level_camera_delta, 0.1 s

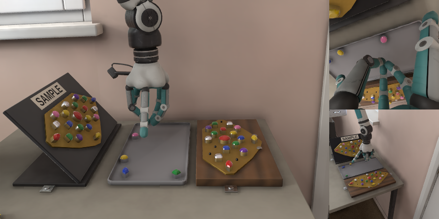R -51 300 831, 0 100 0, 97 0 22, 2, tips 0 -8 145, 106 -34 135, 6 6 146, -7 6 146, -106 -34 135. Base. Camera 1100, -2 31 95, 100 5 0

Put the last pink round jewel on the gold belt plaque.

R469509513501515501498t500501500i504499497m498500499r503500499l497498497 B500500500
